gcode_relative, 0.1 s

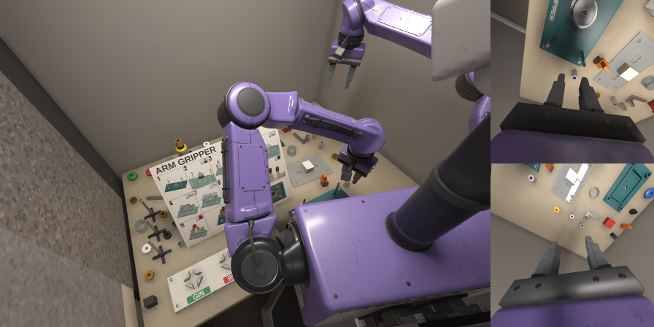R 591 -123 321, 0 0 -100, 51 86 0, 49. L 335 -109 129, 10 -15 -98, 83 56 0, 29. Base. Camera -64 258 747, 64 -4 -77, -13 -99 -7

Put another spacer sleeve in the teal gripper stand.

M100 (base) 5.3 -0.1 -2.9
